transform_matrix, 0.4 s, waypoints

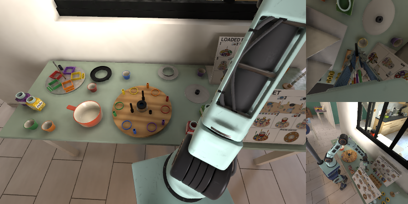R 386 -411 171, 11 -23 -97, 91 42 0, 11. Base. Camera -10 118 750, 55 -13 -83, -23 -97 0
matrix: -0.410 0.906 0.106 0.386 0.877 0.424 -0.227 -0.411 -0.251 0.000 -0.968 0.171; gripper: 0.011
base: 0.000 0.000 0.000

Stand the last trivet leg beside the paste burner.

matrix: -0.450 0.886 0.111 0.409 0.860 0.463 -0.215 -0.262 -0.242 -0.001 -0.970 0.164; gripper: 0.000
